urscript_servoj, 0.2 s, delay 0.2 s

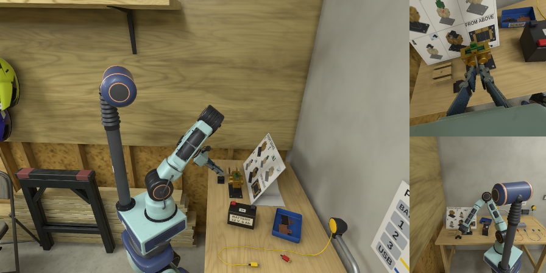R joints 17 42 64 131 86 -83 148, 470 70 987, 56 -50 -66, -67 -74 0, 12. Torso joints 377. Camera -343 -733 1781, 58 68 -44, 76 -64 2
servoj([0.3021, 0.7295, 1.1089, 2.2944, 1.5075, -1.4405, 2.5796])
rq_move(232)
set_torso([0.377])

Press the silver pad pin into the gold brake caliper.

servoj([0.3531, 0.7203, 1.0925, 2.2820, 1.4728, -1.4001, 2.5356])
rq_move(255)
